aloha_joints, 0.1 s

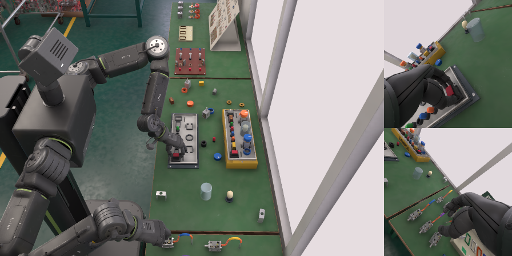R joints 122 103 -106 131 85 -70 16, 389 -366 191, 0 0 -100, 97 25 0, 28, tips 12 19 104, 20 59 106, 5 60 105, -8 34 55, -18 33 50. L joints 103 25 -125 128 43 -73 119, 429 55 40, 0 0 -100, -100 -2 0, 23, tips 12 -22 104, 20 -58 105, 5 -58 105, -8 -35 48, -18 -34 43. Torso joints 718. Base. Camera 494 -762 1090, 0 68 -74, 100 1 1
[1.796, 0.436, -2.175, 2.238, 0.758, -1.282, 2.070, 0.29, 0.012, -0.022, 0.104, 0.020, -0.058, 0.105, 0.005, -0.058, 0.105, -0.008, -0.035, 0.048, -0.018, -0.034, 0.043, 2.122, 1.800, -1.857, 2.291, 1.478, -1.214, 0.279, 0.35, 0.012, 0.019, 0.104, 0.020, 0.059, 0.106, 0.005, 0.060, 0.105, -0.008, 0.034, 0.055, -0.018, 0.033, 0.050, 0.718, 0.000, 0.000, 0.000]

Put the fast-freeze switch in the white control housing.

[1.775, 0.433, -2.183, 2.223, 0.738, -1.275, 2.074, 0.10, 0.015, -0.046, 0.096, 0.018, -0.044, 0.102, 0.004, -0.047, 0.101, -0.008, -0.035, 0.047, -0.018, -0.034, 0.043, 2.122, 1.800, -1.857, 2.290, 1.478, -1.214, 0.278, 0.36, 0.012, 0.019, 0.104, 0.020, 0.059, 0.106, 0.005, 0.059, 0.105, -0.008, 0.034, 0.055, -0.018, 0.033, 0.050, 0.718, 0.000, 0.000, 0.000]
